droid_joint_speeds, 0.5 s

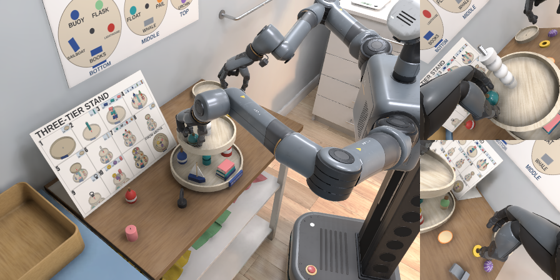R joints 81 76 -70 131 63 -76 78, 551 -128 174, 0 0 -100, 100 0 0, 49, tips 17 14 124, 26 79 125, 6 80 124, -13 40 67. L joints 92 78 -82 107 100 -49 9, 626 175 181, 0 0 -100, -77 64 0, 42, tips 16 -17 124, 26 -76 125, 6 -76 125, -13 -40 66. Torso joints 542. Base. Camera 393 1018 970, 16 -72 -68, -98 -21 0

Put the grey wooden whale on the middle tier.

[0.00, 0.00, 0.00, 0.00, 0.00, 0.00, 0.00, 0.49, 0.000, 0.000, 0.000, 0.000, 0.000, 0.000, 0.000, 0.000, 0.000, 0.000, 0.000, 0.000, 0.05, 0.00, 0.06, -0.03, 0.06, -0.10, -0.02, 0.56, 0.000, 0.000, 0.000, 0.000, 0.000, 0.000, 0.000, 0.000, 0.000, 0.000, 0.000, 0.000, 0.000, 0.000, 0.000, 0.000]
